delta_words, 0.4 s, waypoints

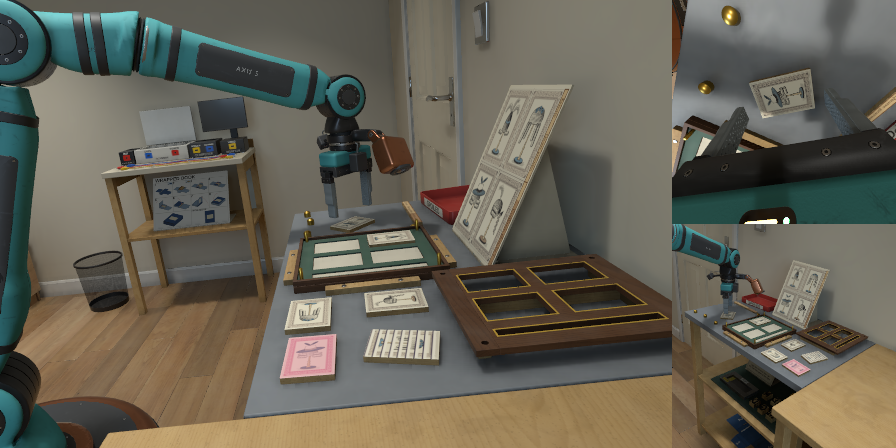R 5 247 959, 0 100 0, 70 0 72, 95. Camera 293, -3 28 96, 99 11 0

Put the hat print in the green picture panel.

R down 30 near 1
